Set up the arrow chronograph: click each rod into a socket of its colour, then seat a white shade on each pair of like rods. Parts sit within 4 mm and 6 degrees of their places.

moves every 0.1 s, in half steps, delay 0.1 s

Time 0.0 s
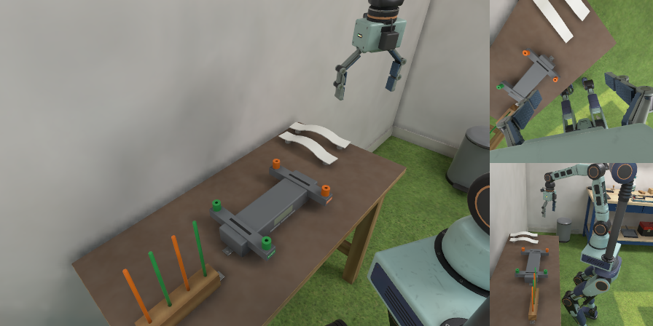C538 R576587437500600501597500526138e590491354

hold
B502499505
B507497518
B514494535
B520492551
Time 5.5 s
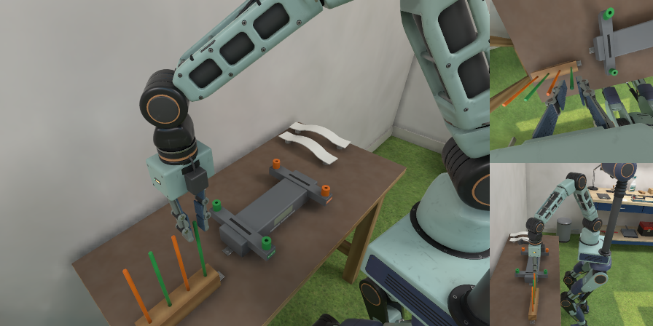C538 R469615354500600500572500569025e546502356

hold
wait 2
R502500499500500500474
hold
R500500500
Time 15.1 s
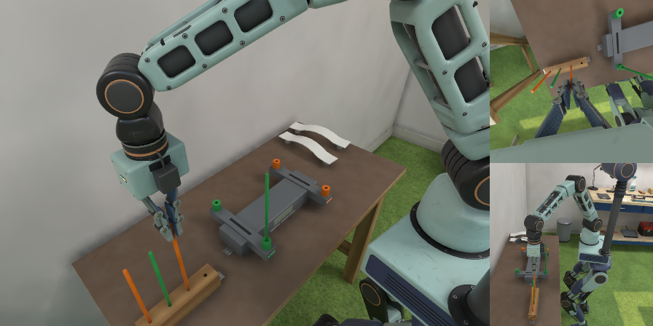C538 R460603345500600500572500569007e543504354

R540414538
R560448558
R574478570
R579496573
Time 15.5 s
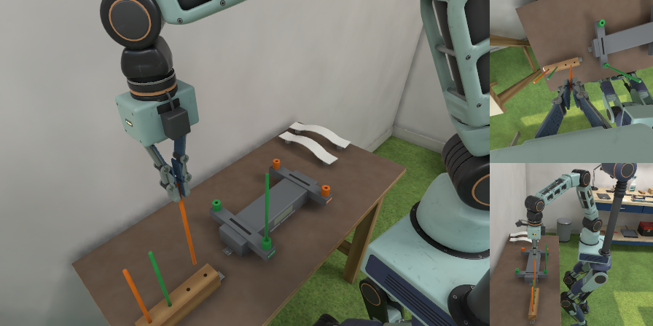C538 R468585353499600500572500569007e555497355

R581500572
R581502572
R585502571
R586502573
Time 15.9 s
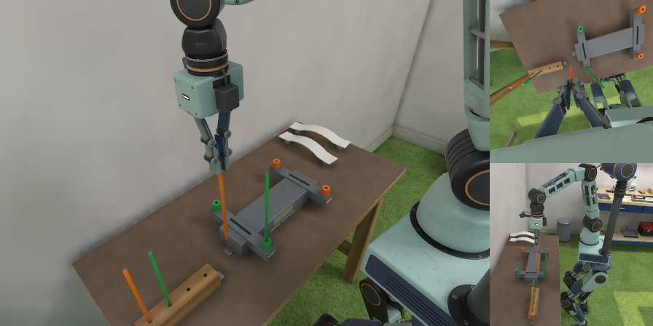C538 R483585367499600500572501569007e570491356

R587502570
R587502568
R589500566
R591500562
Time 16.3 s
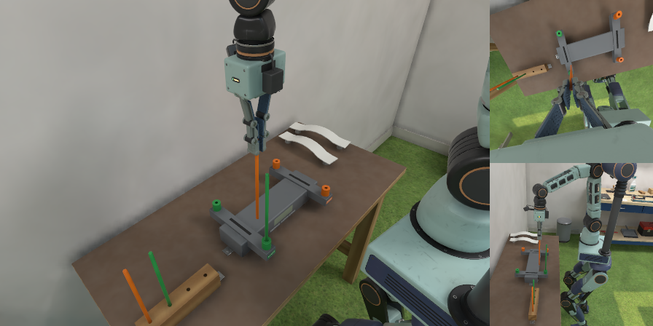C538 R504585384499600500572501569007e583488353

R590502561
R591502560
R593500558499500498500
R593500556
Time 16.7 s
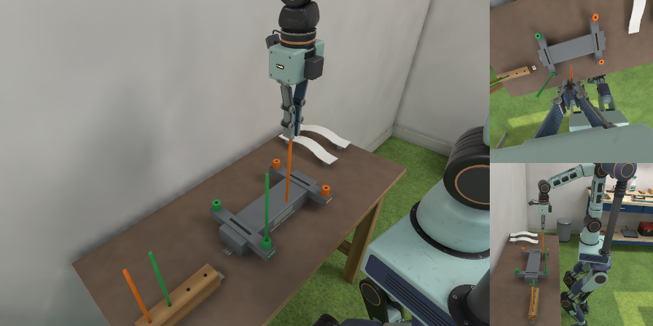C538 R524586398499600500572500569007e593487349

R592502551
R577502540
R557500530
R533500518
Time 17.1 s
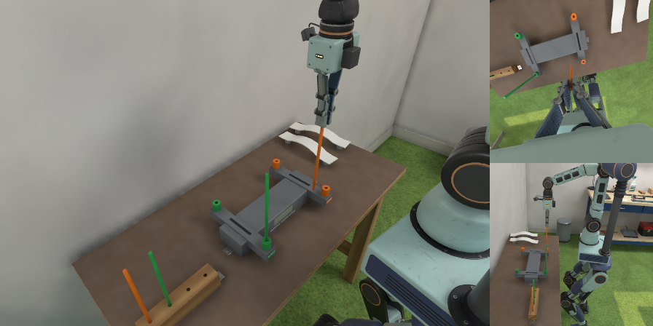C538 R544586408499600499572501569007e598487345

R516500508
hold
hold
R500500500
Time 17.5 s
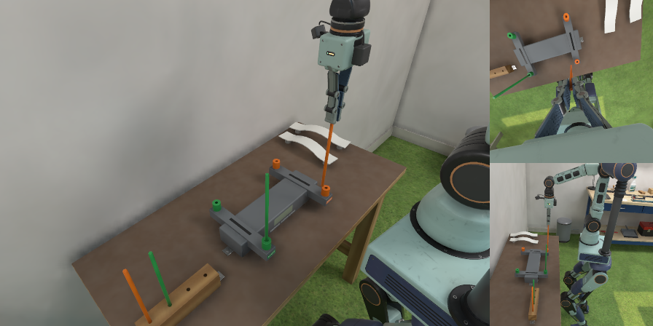C538 R549586411500600500572500569007e599488345

hold
hold
R511504514
R521508529
R524516532
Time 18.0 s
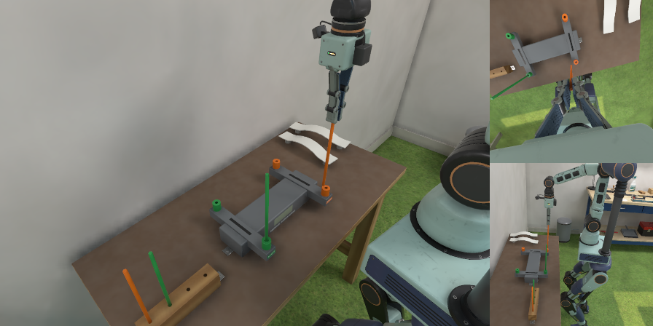C538 R550586413500600500572500569007e599488345

R519524526
R512532513
R504538505
R500540500
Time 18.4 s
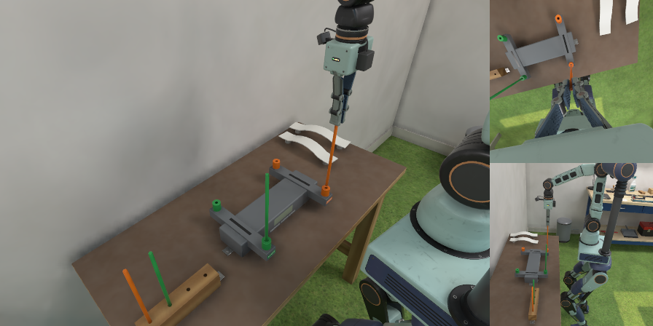C538 R554592417500600500572500569007e596487348

R499540498
R499540498
R500536500
R500522500
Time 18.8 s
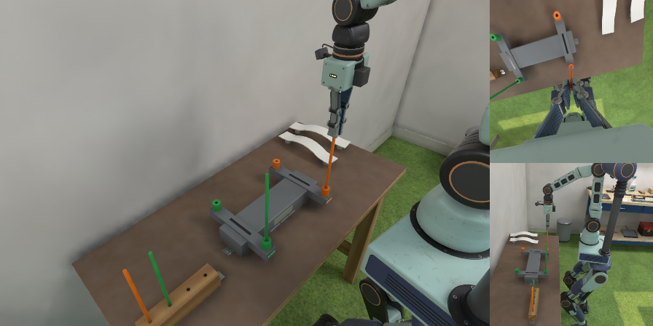C538 R553600417500600500572500569007e593487351

hold
hold
hold
R502504499
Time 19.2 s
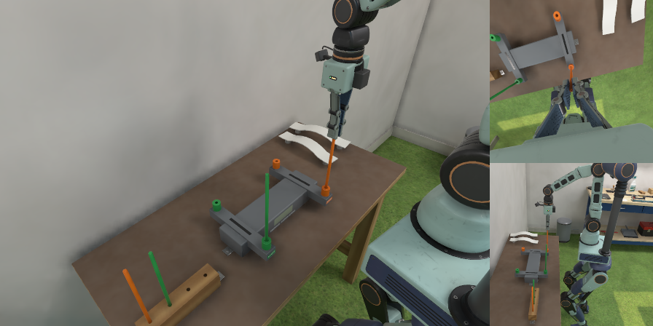C538 R553601418500600500572500569007e593487352

R502498499
R502496499
hold
hold
R500496503500500500519
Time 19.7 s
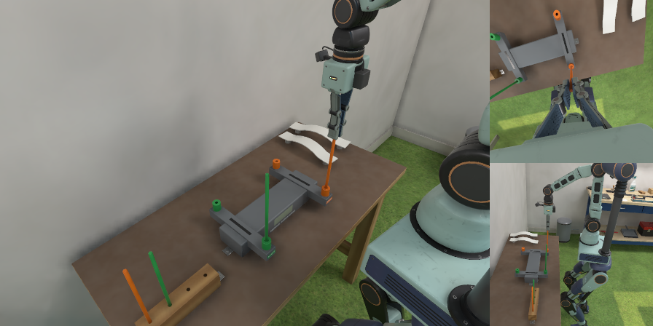C538 R554601417500600500572500569007e593488352

hold
hold
hold
hold
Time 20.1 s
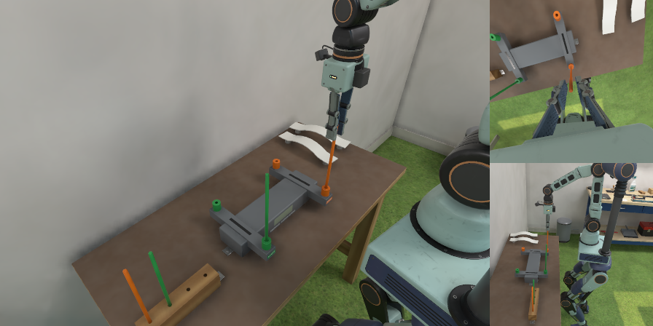C538 R554601418500600500572500569026e593488352

hold
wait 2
R499466498
R495434496
R477418482
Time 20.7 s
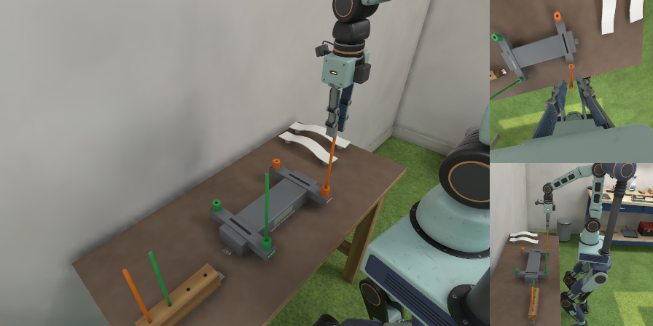C538 R553596417500600500572500569026e594487351

R455426466
R434450447
R420478435
R412496431500500500500
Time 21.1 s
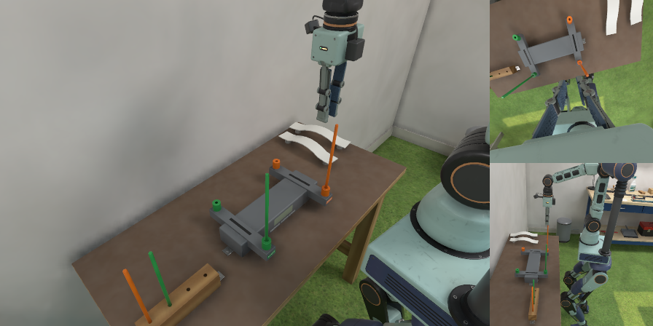C538 R542582408500600500572500569026e598487345

R412502431
R412504431
R411508429
R412512431
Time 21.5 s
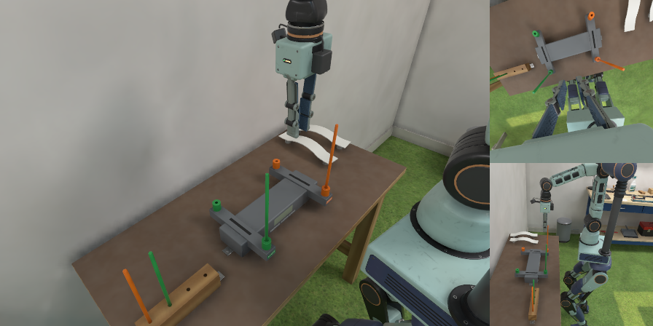C538 R523583393501600501572499569026e594487347

R415516431
R415516431
R413516432
R413518432
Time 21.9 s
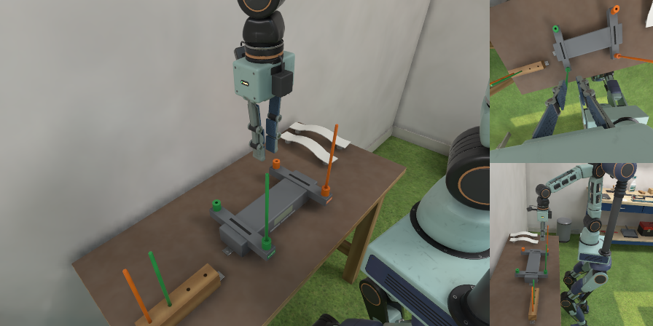C538 R504586378501600500572499569026e585488352

R412520431
R413518432
R413516432e427522502
R412518431
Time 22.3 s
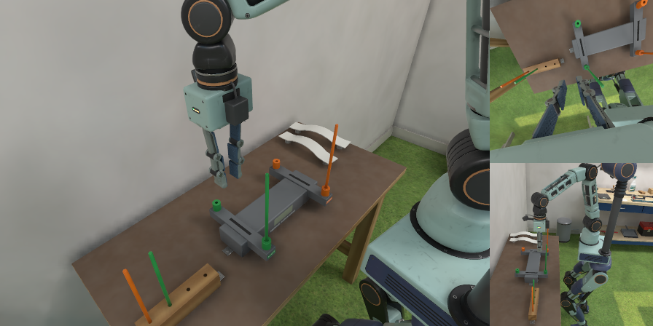C538 R485590363501600500572500569026e570491356

R415518431
R413518432
R413520432
R417530435501500502500
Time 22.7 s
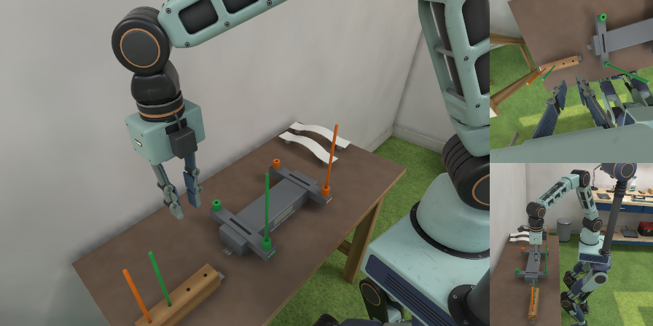C538 R468593349501600500572500569026e552499355

R424542441
R445562459
R473574480
R491570494
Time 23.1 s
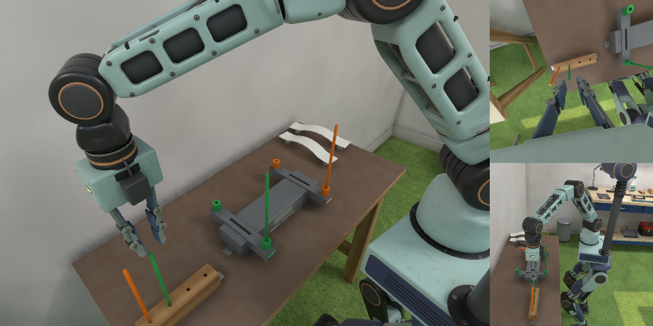C538 R452605336501600501572499569026e536510351

R497554500
R501532502
R501514502
R501504502
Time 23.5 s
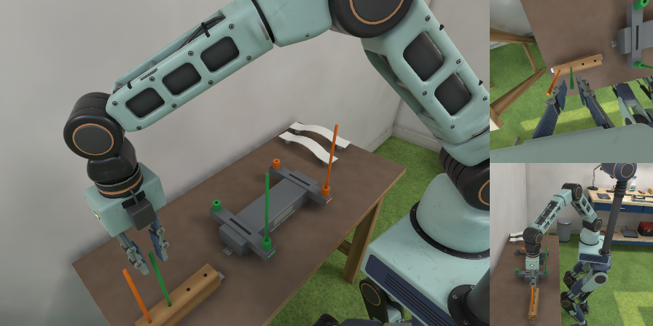C538 R451615336500600500572499569026e532513351

R500502500
hold
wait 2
R500500500500500500474
hold
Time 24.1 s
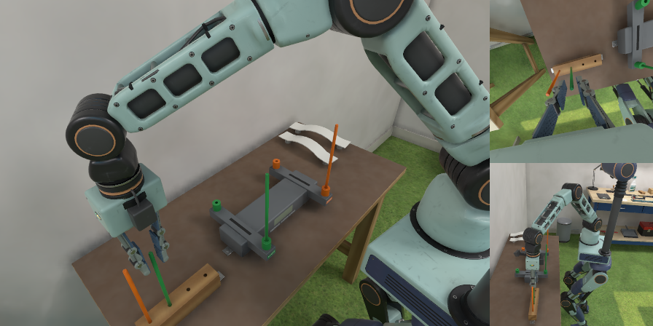C538 R451615336500600500572500569026e532513351

hold
hold
hold
hold
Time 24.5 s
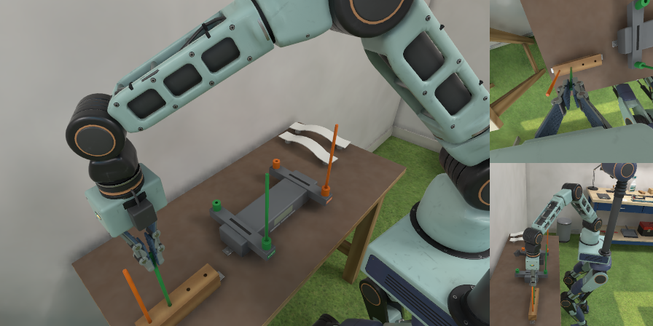C538 R451615336500600500572500569007e532513351

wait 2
R500470500
R500438500
R500414500
R500404503
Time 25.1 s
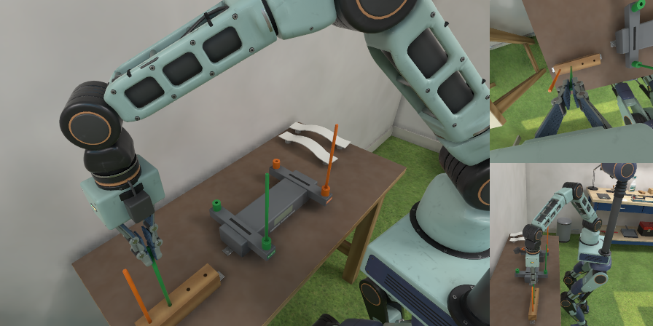C538 R451609336500600500572500569007e534511351

R504404519
R510412537
R517442564
R523472585
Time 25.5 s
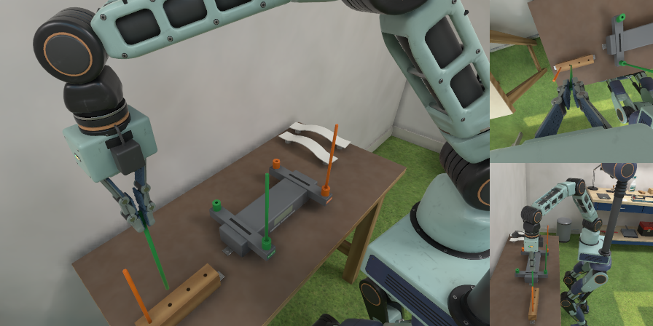C538 R452588340500600500572500569007e539507351

R526490600
R528500599
R528502599
R527502597
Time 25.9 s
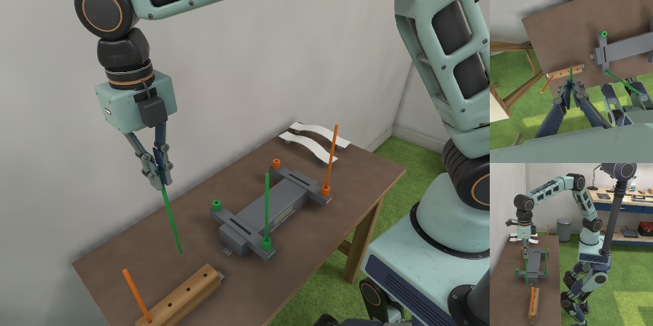C538 R458585360500600500572500569007e545503358

R527502597
R526504600
R527504597
R526502593
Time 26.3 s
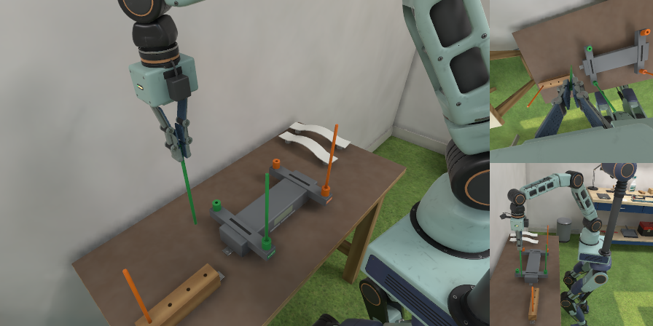C538 R464585381500600500572500569007e549502365

R520500575
R515500554
R509502528
R504502512
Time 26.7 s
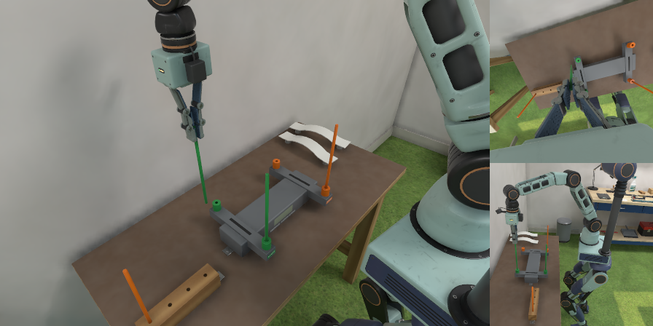C538 R468586398500600500572500569007e551502370

R501500504
hold
hold
hold
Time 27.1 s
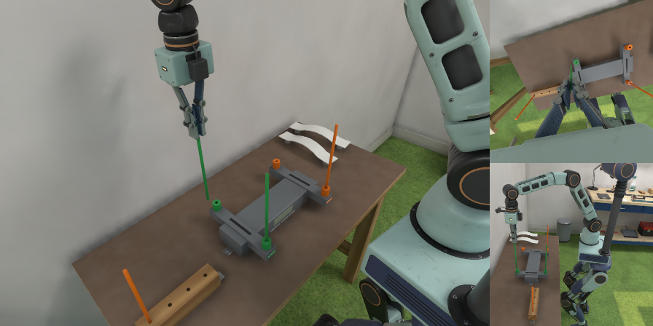C538 R469586400500600501572499569007e551502371

hold
R511504512
R522510526
R525520527498500501500
R517526520
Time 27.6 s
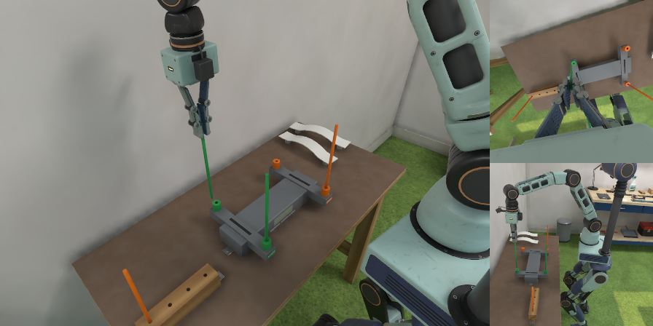C538 R472587403500600501572500569007e552502371

R509534508
R502536503
R500538500
R500538500
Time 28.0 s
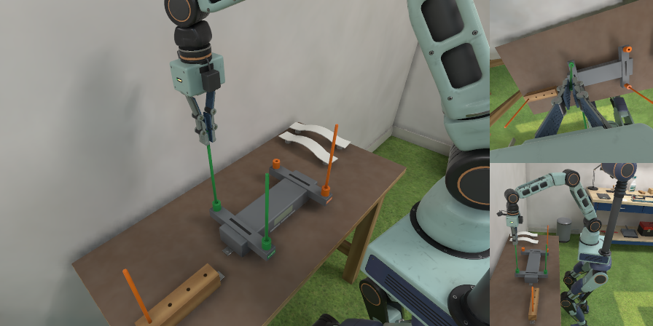C538 R473595405500600500572500569007e553502373

R500540500
R500534500
R500520500
R500520500
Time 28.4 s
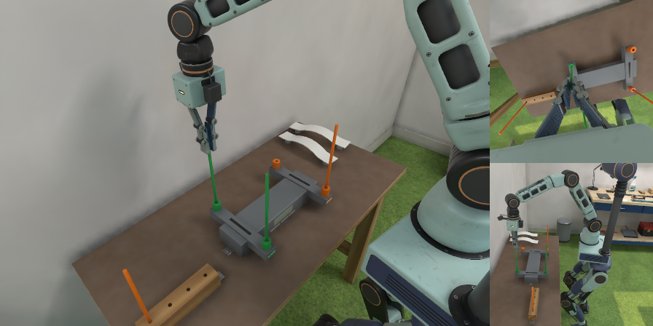C538 R473600405499600501572500569007e551503374

hold
hold
R500506500
R500498500
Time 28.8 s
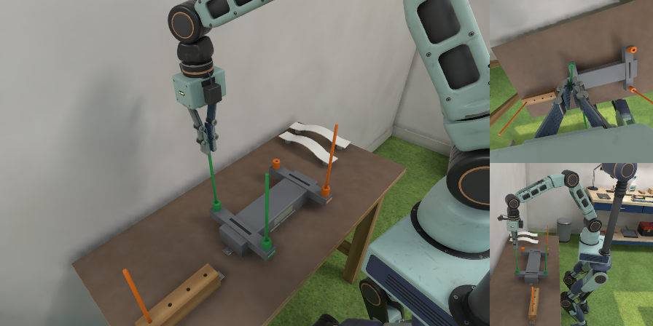C538 R473601405499600501572500569007e551503374

R500496500
hold
R499496498
hold
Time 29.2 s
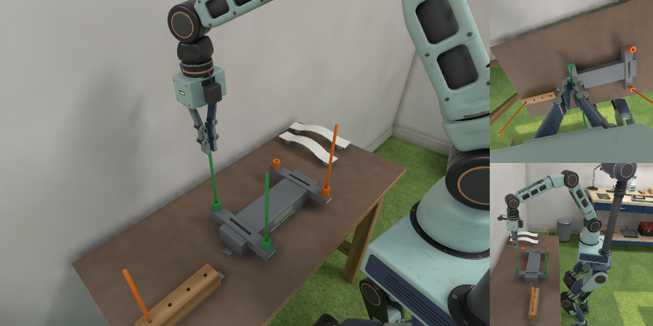C538 R474601405500600500572500569007e551503374

R499496498500500500519
hold
hold
hold
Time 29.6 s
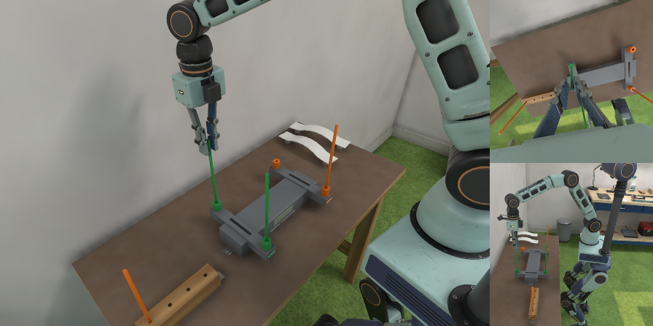C538 R473600405500600500572500569017e551503373

hold
hold
R500470500
R498438497
R494418482
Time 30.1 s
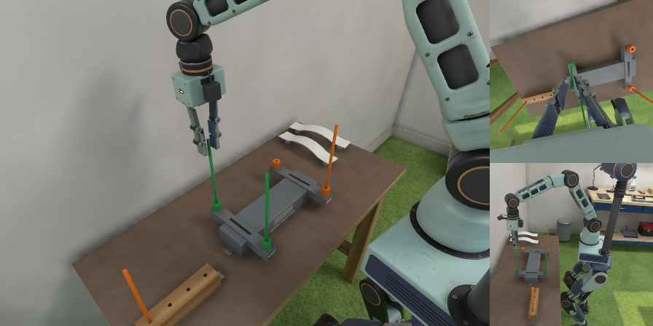C538 R473598405500600500572500569026e552503373

R487420465
R474450437
R465486412
R459508401
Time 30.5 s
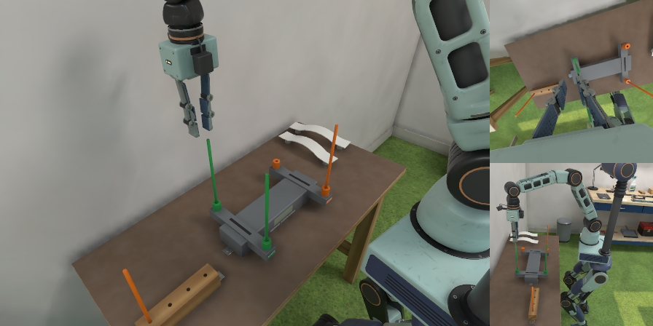C538 R470582397499600500572500569026e553500369

R459514401
R459516401
R459516401
R460516402
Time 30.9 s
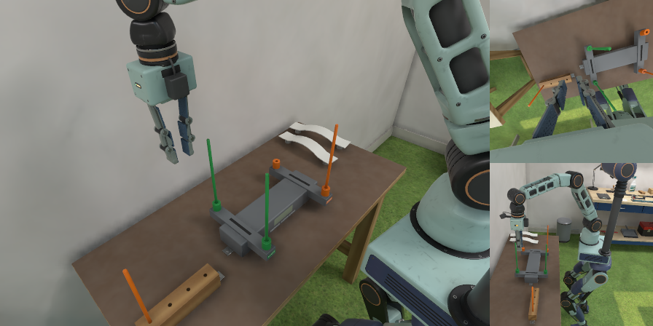C538 R461585376500600500572500569026e548502363

R460518402
R459518401
R462518404
R460520402
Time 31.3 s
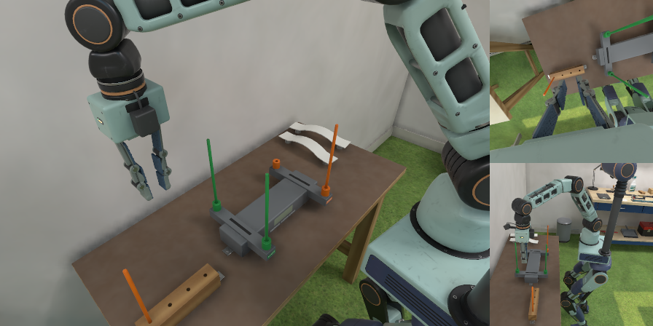C538 R453588354500600500572500569026e540507356

R461526407
R464544415
R472564429
R482576456
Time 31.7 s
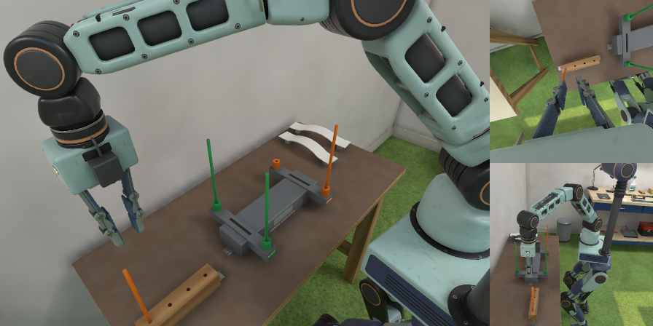C538 R445595334501600500572499569026e530514348

R491576482
R498566497
R500552500
R500530500
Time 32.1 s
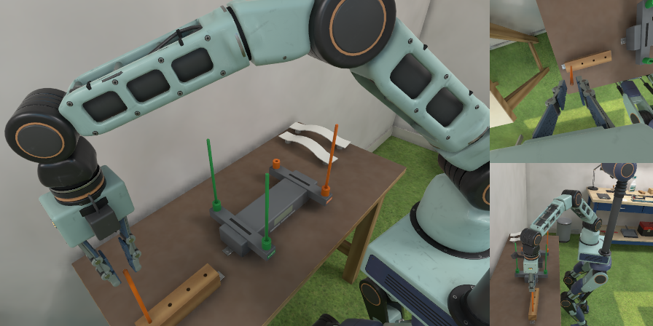C538 R442611327500600500572500569026e525520345

R500514500
hold
R500502500
hold
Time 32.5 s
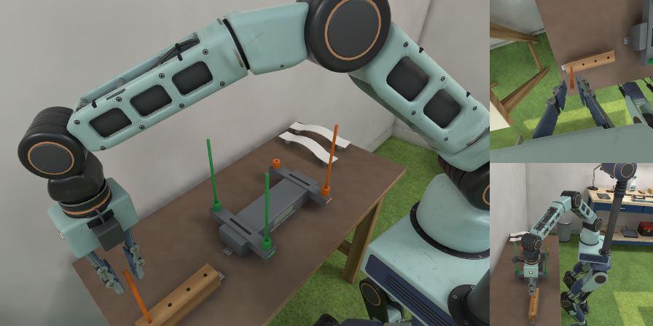C538 R442615327500600500572500569026e525521345

hold
hold
R500500500500500500474
hold
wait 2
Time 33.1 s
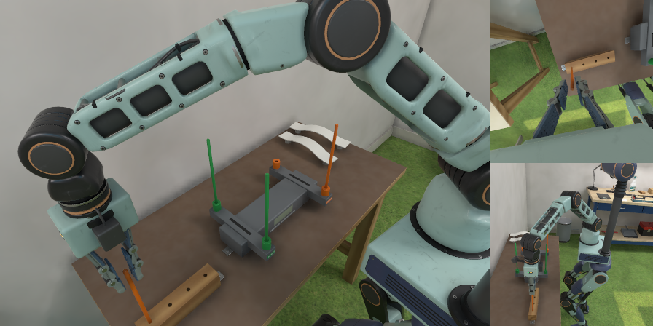C538 R442615327500600500572500569016e525521346

hold
hold
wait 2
R500470500
R500438500
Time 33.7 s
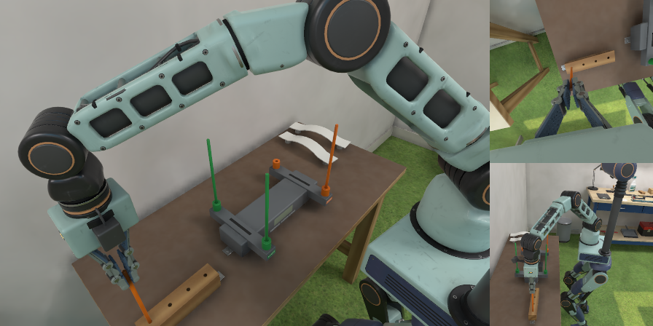C538 R442615327500600500572500569007e525521346

R501410502
R502402503
R510402517
R522412536
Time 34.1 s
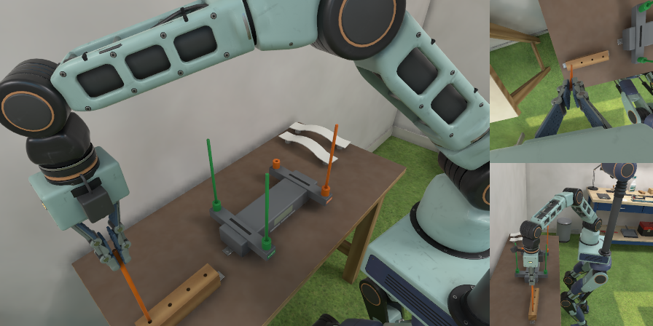C538 R442598328500600500572500569007e528517345

R539440563
R551472579e551454542
R555492588
R556500590
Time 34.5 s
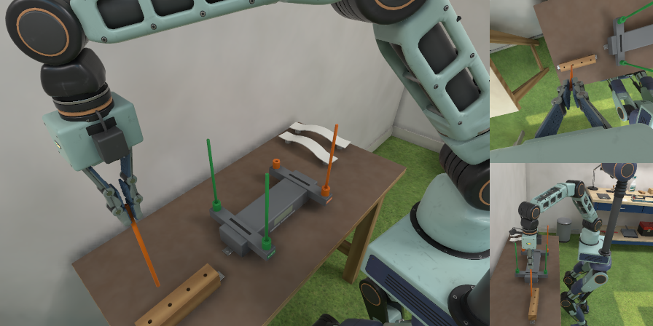C538 R450585340499600500572501569007e537508351

R557502587
R555500588
R555500591
R556502590
